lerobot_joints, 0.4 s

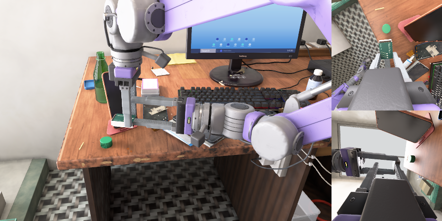R joints -31 67 128 94 41 -10, 575 397 116, 30 95 0, -1 0 -100, 49. L joints 21 46 103 2 83 52, 580 412 98, 0 1 -100, 96 -29 -1, 36. Torso joints 288. Camera 7 416 437, 86 -14 -49, -15 -99 1
{"right_j1.pos": -31.4, "right_j2.pos": 66.8, "right_j3.pos": 128.2, "right_j4.pos": 93.7, "right_j5.pos": 41.5, "right_j6.pos": -9.8, "right_grip.pos": 61, "left_j1.pos": 20.9, "left_j2.pos": 46.3, "left_j3.pos": 102.6, "left_j4.pos": 2.3, "left_j5.pos": 82.9, "left_j6.pos": 52.0, "left_grip.pos": 45, "t1.pos": 288.0}

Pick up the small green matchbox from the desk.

{"right_j1.pos": -31.7, "right_j2.pos": 67.5, "right_j3.pos": 127.4, "right_j4.pos": 93.8, "right_j5.pos": 41.1, "right_j6.pos": -9.8, "right_grip.pos": 61, "left_j1.pos": 20.9, "left_j2.pos": 46.3, "left_j3.pos": 102.5, "left_j4.pos": 2.3, "left_j5.pos": 82.9, "left_j6.pos": 52.0, "left_grip.pos": 41, "t1.pos": 288.0}
